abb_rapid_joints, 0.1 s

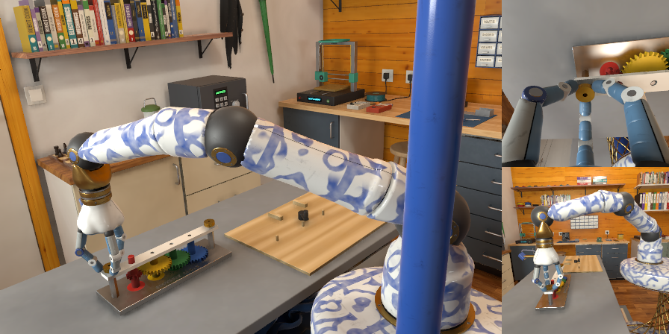R joints -60 60 -33 51 30 75 142, 474 450 93, 0 1 -100, -32 -95 -1, 25, tips 0 -20 146, 17 10 146, -18 11 147. Torso joints 506. Base. Camera -392 524 573, 85 -41 -33, -46 -89 -7
MoveAbsJ [-59.5,60.2,-32.8,51.2,29.9,75.4,142.4], vmax, fine, tool0;
g_MoveTo 24.7;
Set_thumb [0.0,-20.2,146.2];
Set_index [16.9,9.6,146.4];
Set_middle [-18.4,10.9,146.7];
Set_torso [506.3];
Set_base [0.0,0.0,0.0];

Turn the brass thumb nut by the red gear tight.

MoveAbsJ [-57.6,59.2,-27.7,51.1,25.5,74.7,118.2], vmax, fine, tool0;
g_MoveTo 28.2;
Set_thumb [0.0,-23.2,146.2];
Set_index [18.9,10.6,146.4];
Set_middle [-20.4,10.9,146.7];
Set_base [0.1,-0.1,0.0];
